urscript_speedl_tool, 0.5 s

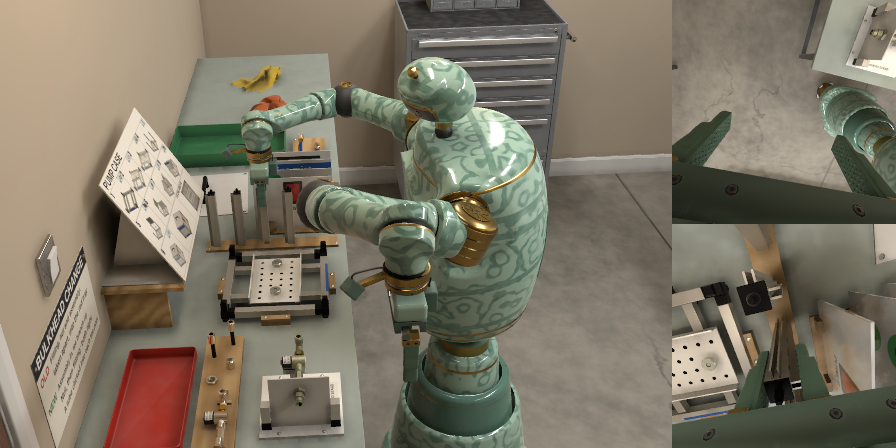R -225 1041 1837, -1 100 0, -4 0 100, 27. L 85 801 940, 0 100 0, -5 0 100, 110. Base. Camera 1187, -1 52 85, 100 3 0

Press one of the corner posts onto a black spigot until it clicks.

speedl(in_tool([0.025, -0.102, -0.106, 0.00, 0.00, 0.48]), a=5) # right
rq_move(254) # right
speedl(in_tool([0.000, 0.000, 0.000, 0.00, 0.00, 0.00]), a=5) # left
rq_move(0) # left
set_base([0.000, 0.000, 0.000])
